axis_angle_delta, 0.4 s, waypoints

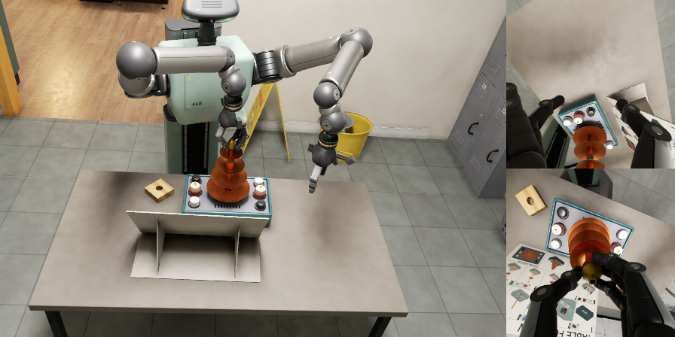R 302 17 312, 0 4 -100, -7 100 4, 23, tips 0 -20 145, 23 11 145, 0 21 148, -23 10 145. L 521 241 283, 0 0 -100, 66 -75 0, 80, tips 0 50 145, 23 -103 129, 0 -48 146, -23 -103 129. Base. Camera 1428 -445 1245, -68 34 -65, 37 93 9

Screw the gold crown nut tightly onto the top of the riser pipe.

right position: -0.2 -0.1 -0.1; rotation: 0.00 0.01 -1.00 45.1; gripper: 0.8; thumb: 0.0 0.9 -0.3; index: 0.0 -0.1 -0.1; middle: 0.0 -1.4 -0.5; ring: 0.0 0.0 -0.1
left position: 0.0 0.0 0.0; gripper: 8.0; thumb: 0.0 -0.1 0.0; index: 0.0 0.0 0.0; middle: 0.0 0.0 0.0; ring: 0.0 -0.1 0.0
base: 0.0 0.0 0.0
